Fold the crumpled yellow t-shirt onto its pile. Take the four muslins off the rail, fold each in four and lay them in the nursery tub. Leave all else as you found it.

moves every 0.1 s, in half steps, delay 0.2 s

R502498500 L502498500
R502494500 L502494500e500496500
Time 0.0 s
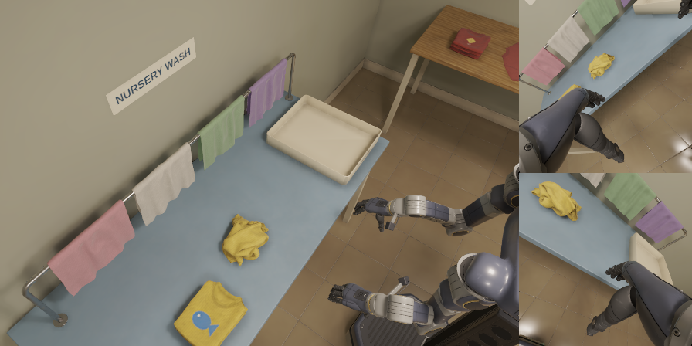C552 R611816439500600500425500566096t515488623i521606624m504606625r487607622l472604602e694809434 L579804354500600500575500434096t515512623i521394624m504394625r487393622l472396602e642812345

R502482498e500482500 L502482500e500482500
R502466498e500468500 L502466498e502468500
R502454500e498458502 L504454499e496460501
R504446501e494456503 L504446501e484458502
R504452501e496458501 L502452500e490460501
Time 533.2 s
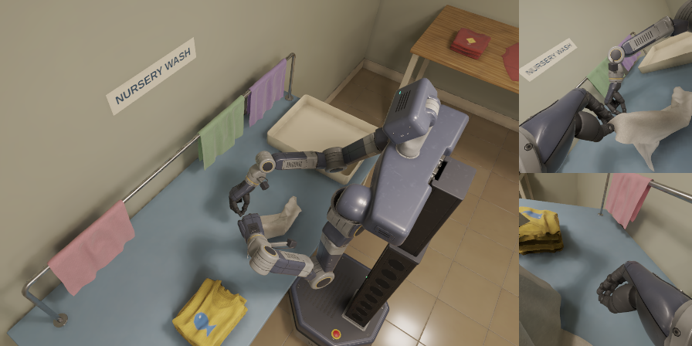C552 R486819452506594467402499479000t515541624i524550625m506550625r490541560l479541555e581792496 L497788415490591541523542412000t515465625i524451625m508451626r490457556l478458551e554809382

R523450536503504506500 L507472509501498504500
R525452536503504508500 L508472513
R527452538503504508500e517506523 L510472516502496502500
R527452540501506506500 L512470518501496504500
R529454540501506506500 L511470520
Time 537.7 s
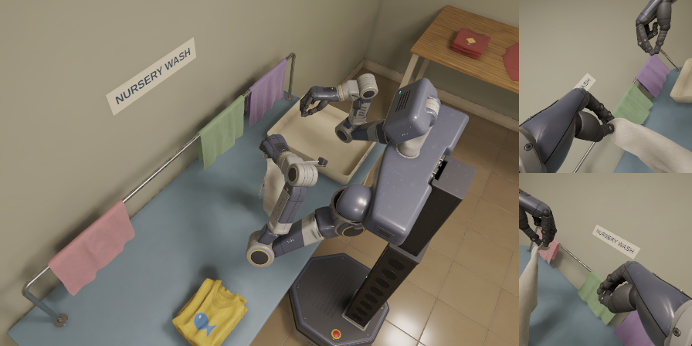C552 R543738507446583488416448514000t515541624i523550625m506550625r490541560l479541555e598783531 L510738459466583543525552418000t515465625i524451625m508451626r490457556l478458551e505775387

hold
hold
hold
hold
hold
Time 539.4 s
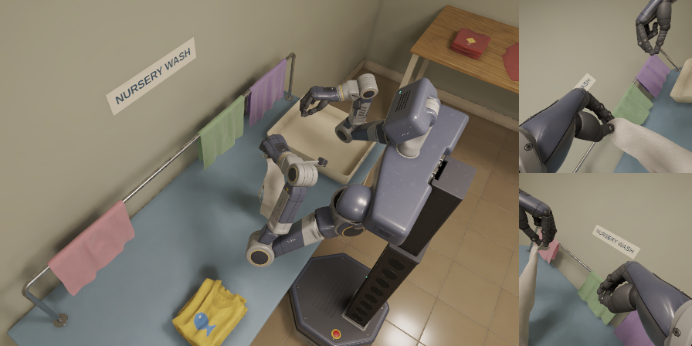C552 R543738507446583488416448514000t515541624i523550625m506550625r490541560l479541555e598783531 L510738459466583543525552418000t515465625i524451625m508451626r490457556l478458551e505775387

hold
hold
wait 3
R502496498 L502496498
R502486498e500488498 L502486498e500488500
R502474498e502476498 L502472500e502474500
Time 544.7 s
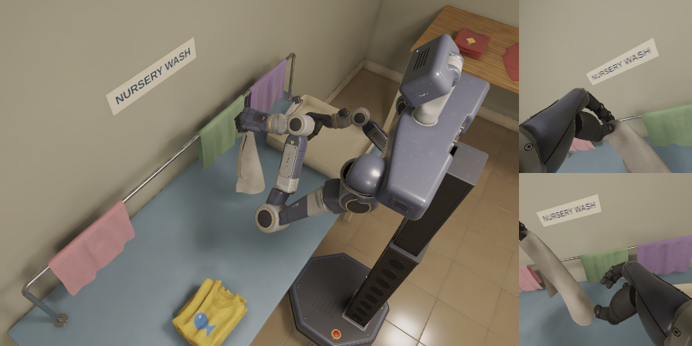C552 R540765502430558459441485579041t515518624i524575625m507575626r490540566l479539559e647773455 L486726476456584532585550483000t515465625i524451625m508451626r490457556l478458551e514754406

R493538489489512509500 L495506509506478499500
R492538487489510509500 L495508509506478499500
R492538487489510509500 L495506509506478499500
R492536487489512509500 L495504509506478499500e497488524
R490536484489512509500 L497504510506480499500
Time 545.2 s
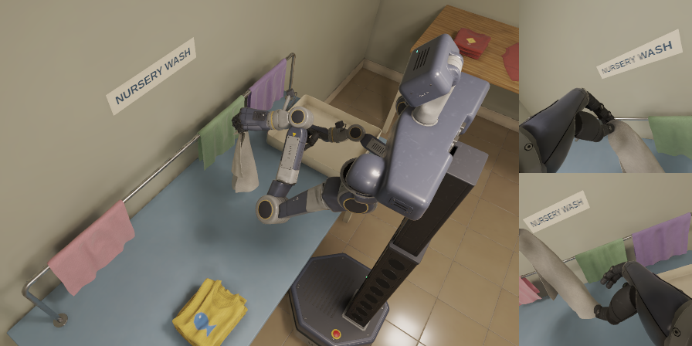C552 R537776499422548460450489586041t515518624i524575625m507575626r490540566l479539559e652768449 L483728479451583527586550504000t515465625i524451625m508451626r490457556l478458551e515753413

R490536484489510509500 L497506510506480499500
R490536484489510509500 L497504508506478499500
R490536484489510509500 L499502508506478501500e510496532
R490534484489510509500 L499502508506478501500e514500532
R490530486491510507500 L499502506504480499500e522504531
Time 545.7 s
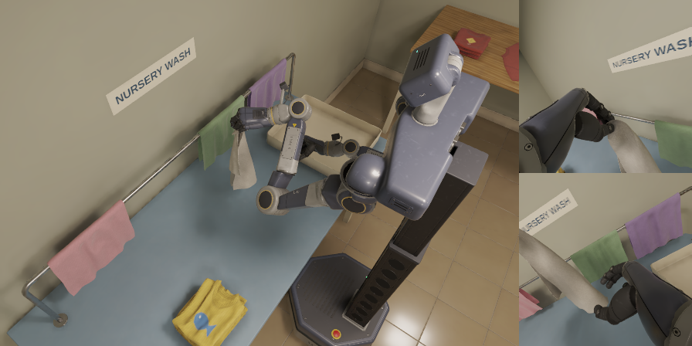C552 R534786496414537464460496592041t515518624i524575625m507575626r490540566l479539559e655767449 L481730481446582522584549525000t515465625i524451625m508451626r490457556l478458551e515751420

R493518491494506503500 L501500504502488498500
R499506496498502502500
hold
hold
hold
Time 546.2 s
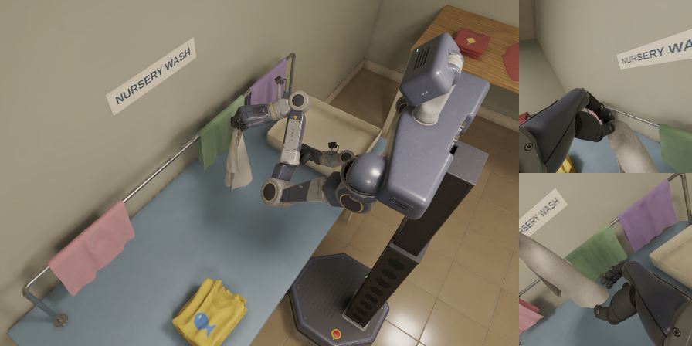C552 R531791494411531467466500594041t515518624i524575625m507575626r490540566l479539559e657768453 L481730483445581517581547536000t515465625i524451625m508451626r490457556l478458551e518751425

hold
L502500498
hold
hold
hold
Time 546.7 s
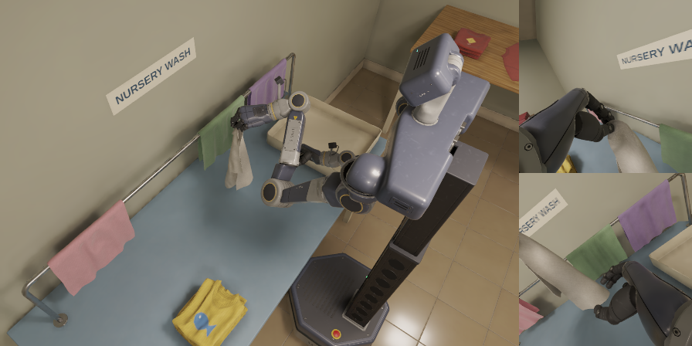C552 R531791494411531467466500594041t515518624i524575625m507575626r490540566l479539559e656768453 L481731483445581518581547536000t515465625i524451625m508451626r490457556l478458551e518751425

hold
L502498498
hold
hold
hold
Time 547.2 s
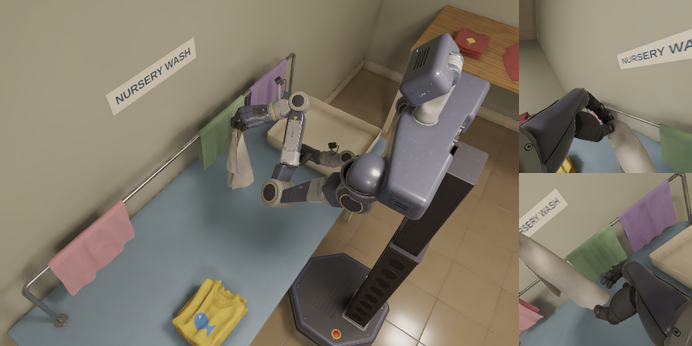C552 R531791494411531467466500594041t515518624i524575625m507575626r490540566l479539559e656768453 L481731483445581518581547535000t515465625i524451625m508451626r490457556l478458551e518751425

hold
hold
hold
hold
hold
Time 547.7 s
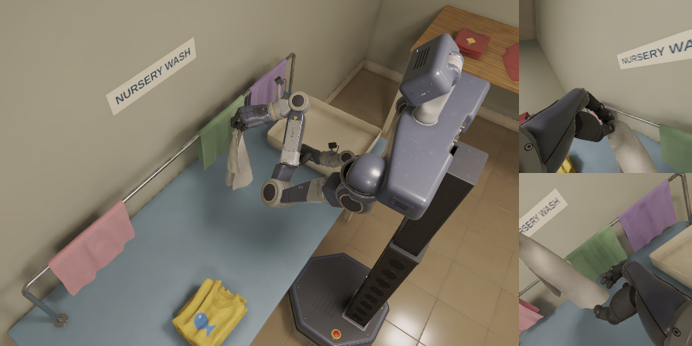C552 R531791494411531467466500594041t515518624i524575625m507575626r490540566l479539559e656768453 L481730483445581518581547536000t515465625i524451625m508451626r490457556l478458551e518751425

hold
hold
hold
hold
hold
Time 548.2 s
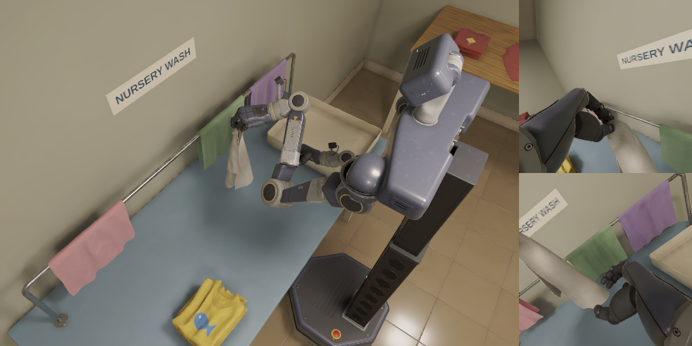C552 R531791494411531467466500594041t515518624i524575625m507575626r490540566l479539559e656768453 L481730483445581518581547535000t515465625i524451625m508451626r490457556l478458551e518751425

hold
hold
hold
hold
hold
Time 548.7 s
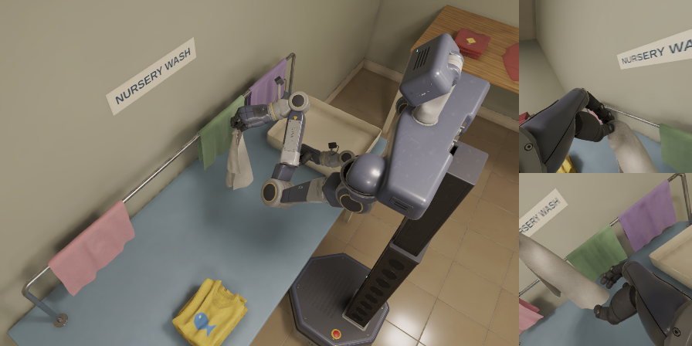C552 R531791494411531467466500594041t515518624i524575625m507575626r490540566l479539559e656768453 L481731483445581518581547535000t515465625i524451625m508451626r490457556l478458551e518751425

hold
hold
hold
Re503504506
Re506504515
Re506504515
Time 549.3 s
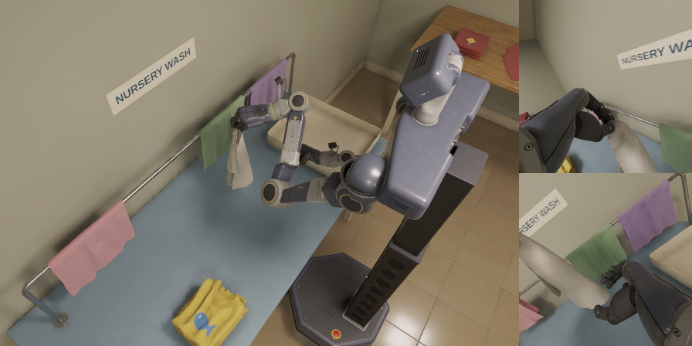C552 R532791494411531467466500594041t515518624i524575625m507575626r490540566l479539559e657768453 L481731483445581518581547536000t515465625i524451625m508451626r490457556l478458551e518751425

R504500499e506504513
Re505504511
Re503502510
Re503502510
hold
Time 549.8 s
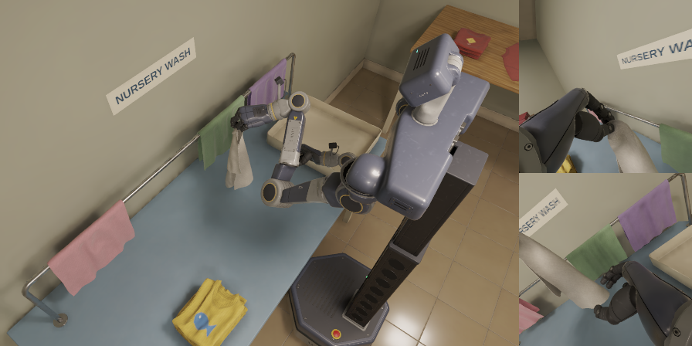C552 R532791493411531467466500594041t515518624i524575625m507575626r490540566l479539559e659769457 L481730483445581518581547535000t515465625i524451625m508451626r490457556l478458551e518751425

Re501502510
hold
Re503504510
hold
Re502502512
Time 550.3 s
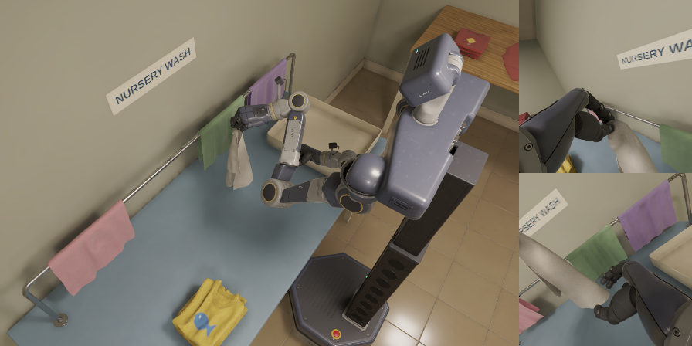C552 R532791493411531467466500594041t515518624i524575625m507575626r490540566l479539559e660769459 L481731483445581518581547535000t515465625i524451625m508451626r490457556l478458551e518751425

hold
Re502502514
Re504504517
Re504504517
Rt500502500i499499500m500498500e504504517
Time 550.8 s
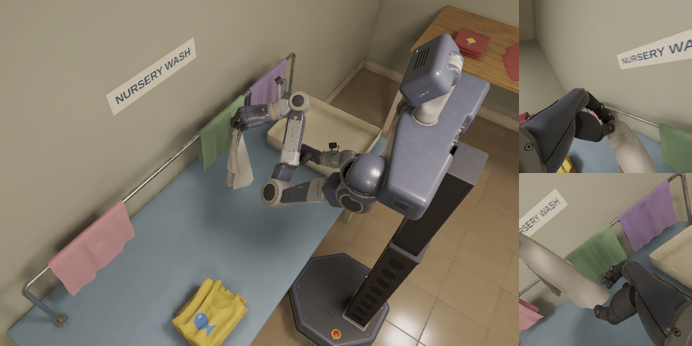C552 R532791493411531467466500594041t515518624i524575625m507575626r490540566l479539559e661770462 L481731483445581518581547535000t515465625i524451625m508451626r490457556l478458551e518751425

R494498487500506500500t500503500m499498499e491500491
R485496474500512500500t500501500m500499500e475496450
R478492467500514498500t500503500i500499500m500498500e465490429
R471490460500516498500t500501500i500498500m500499500e458488427
R464488455500520500500t500506499i500497500m500497499r500500499e456494452
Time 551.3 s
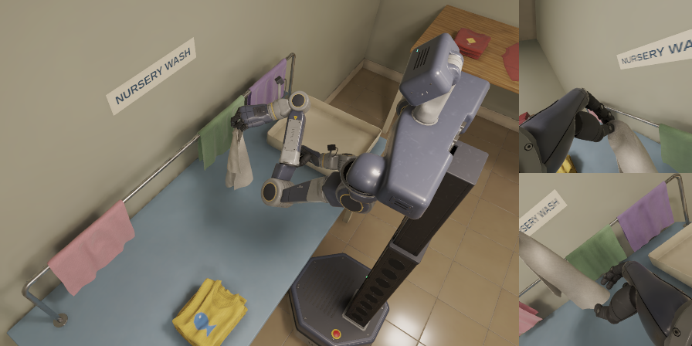C552 R529791490409531473471500596038t515520624i523574625m506573625r490540566l479539559e657769454 L481731483445581517581547535000t515465625i524451625m508451626r490457556l478458551e518751425

R458488454500522500500t500499500i500501500m500499500r500499500e459508488
R458488456502522500500t500499500i501500500m500501500r500499500e456516508
R459490460502520500500r500500501e449516505
R457490460500520500500i500499500m500501500r500501500e442510496
R455490461500518498500e434502483
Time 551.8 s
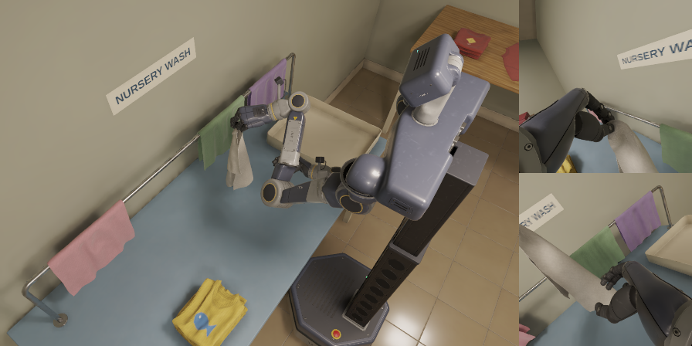C552 R518788479406533491491500600035t515522624i524573625m506572625r490540566l479539559e644770449 L481731483445581518581547536000t515465625i524451625m508451626r490457556l478458551e518751425

R450490465500516498500e429496476
R446490468500516500500e424486467
R445490474500516500500e421474459
R458492484500512500500
R483494494
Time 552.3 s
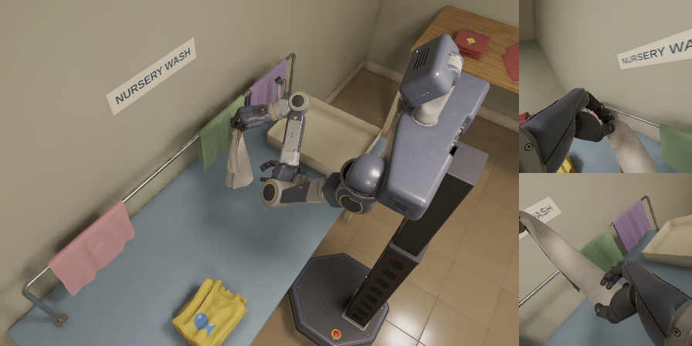C552 R504786471406534508508499600035t515522624i524572625m506572625r490540566l479539559e624768441 L481730482445581518581547536000t515465625i524451625m508451626r490457556l478458551e518751425

hold
hold
hold
hold
hold
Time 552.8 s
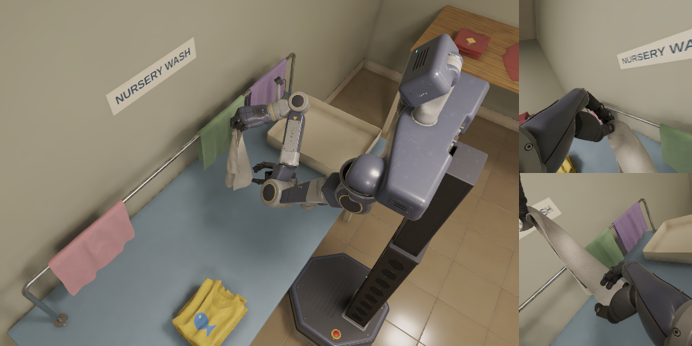C552 R500785469407534512512500599035t515522624i524572625m506572625r490540566l479539559e621766439 L481730483445581518581547536000t515465625i524451625m508451626r490457556l478458551e518751425

R502502500
hold
hold
hold
hold
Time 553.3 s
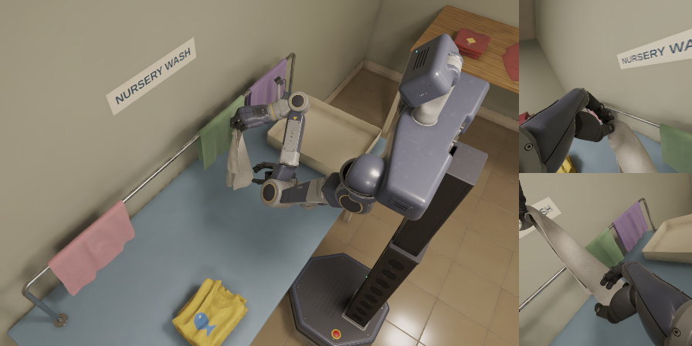C552 R500786470407534512512500599035t515522624i524572625m506572625r490540566l479539559e621766440 L481731482445581518581547536000t515465625i524451625m508451626r490457556l478458551e518751425

hold
hold
hold
hold
hold
hold
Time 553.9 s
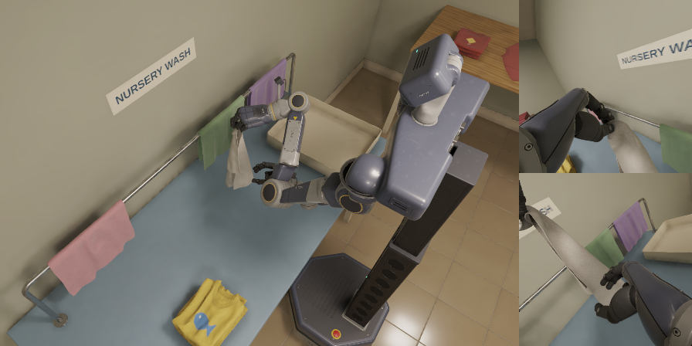C552 R500786470407534512512500599035t515522624i524572625m506572625r490540566l479539559e621766440 L481731483445581518581547536000t515465625i524451625m508451626r490457556l478458551e518751425

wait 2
R488496500500502502500t500501500
R473496502500504502500t500505500i500498500m500498500r500500499l500500499
R467496504500504502500t500502500r500499500l500500501
R467496506501504504500t500504500i500498500m500498500r500500499l500499500
R469496506501504504500t500499500i500501500m500501500r500500501l500500501
R471498508500504502500i500499500m500499500
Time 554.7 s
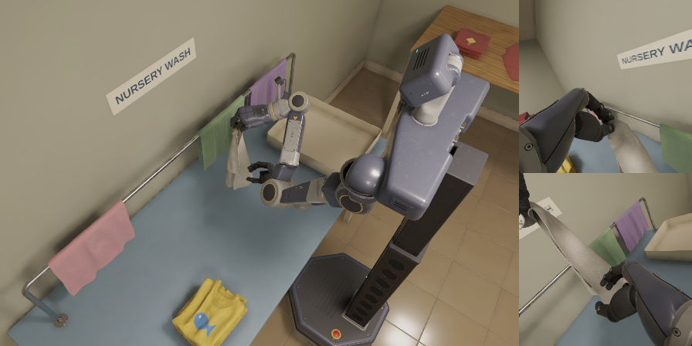C552 R492785470406532515515500599030t515525624i524570625m506570625r490540566l479539560e613764438 L481731482445581518581547536000t515465625i524451625m508451626r490457556l478458551e518751425

R473498508500502502500i500499500
R472498510i500499500m500499500
R470498512e465498517
R472498512e466502526
R487500508e479504519
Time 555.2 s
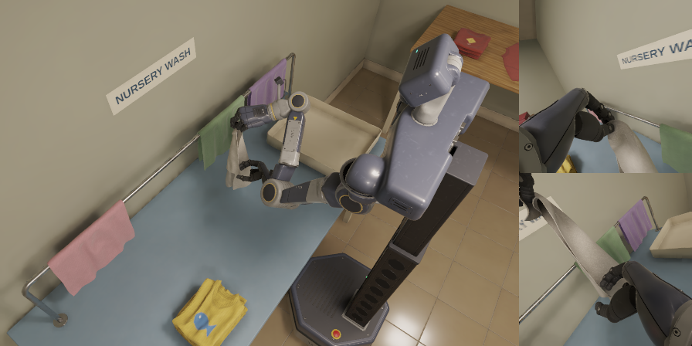C552 R483785473406531516517500599030t515524624i524569625m506570625r490540566l478539560e603761440 L481731482445581518581547536000t515465625i524451625m508451626r490457556l478458551e518751425

hold
R504498501
hold
hold
hold
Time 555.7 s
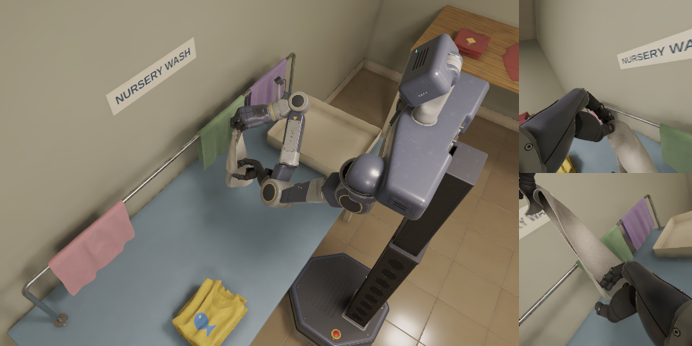C552 R481785474406531516517500599030t515524624i524569625m506570625r490540566l478539560e601762443 L481730482445581518581547536000t515465625i524451625m508451626r490457556l478458551e518751425

hold
hold
R504496501
R504496501
hold
